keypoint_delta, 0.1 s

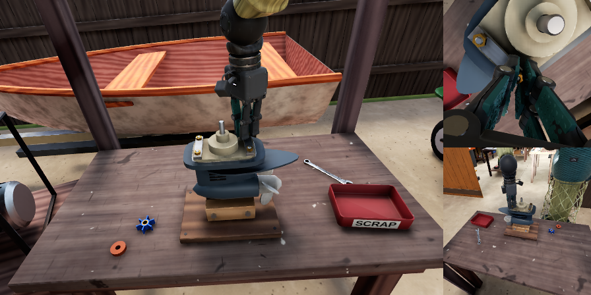R 37 297 505, 1 100 0, -53 0 85, 7. Base. Camera 553, -4 56 83, 100 7 0

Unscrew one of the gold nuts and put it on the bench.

R501499500500501510499501490 B500500500
